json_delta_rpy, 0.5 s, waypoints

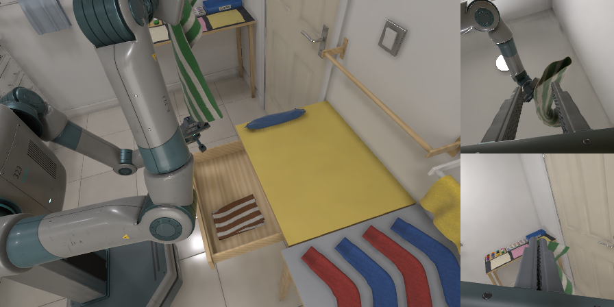R 626 33 1486, 38 92 -11, 82 -39 -42, 3. L 598 48 1080, 10 -61 79, 99 17 0, 46. Base. Camera 582 -583 1641, 12 63 -77, 95 -29 -9

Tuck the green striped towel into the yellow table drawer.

{"right": {"position": {"x": 0.0, "y": 0.1, "z": 0.1}, "rotation": {"roll": 0.1, "pitch": 0.0, "yaw": -0.1}, "grip": 0.00}, "left": {"position": {"x": 5.2, "y": -19.8, "z": 25.3}}, "base": {"forward": 0.2, "left": 0.0, "turn_left": 0.0}}
